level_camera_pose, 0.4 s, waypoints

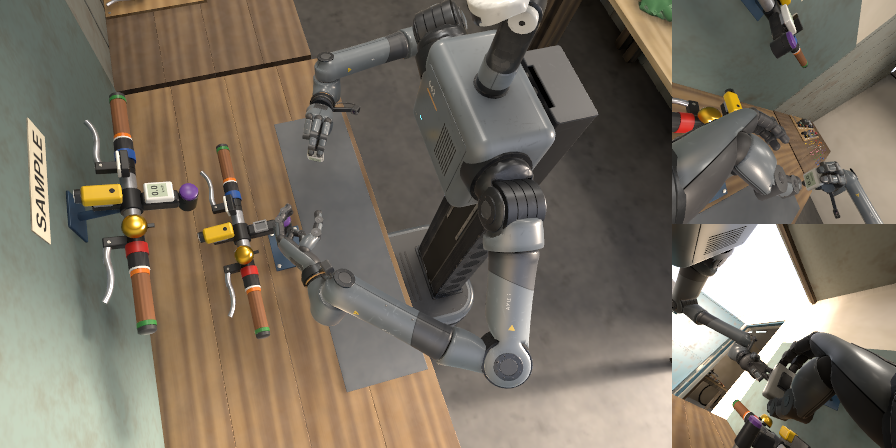R -13 1084 678, -20 37 -91, -3 -93 -37, 48, tips 16 15 123, 27 79 124, 6 80 125, -14 43 56. L -41 1041 489, 21 8 97, 97 -16 -20, 51, tips 17 -13 123, 27 -81 124, 6 -81 125, -13 -41 67. Base. Camera 2210, 3 91 41, 100 -3 0
R497771419480537409497407463048t500500500i500500500m500500500r500500500 L490760372521508597597484480051t500500500i500500500m500500500r500500500 B500500500

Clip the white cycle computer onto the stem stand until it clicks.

R493763404476517404496401484033t503527495i499486498m500486497r500499500 L488761388525512596597498475051t500501500
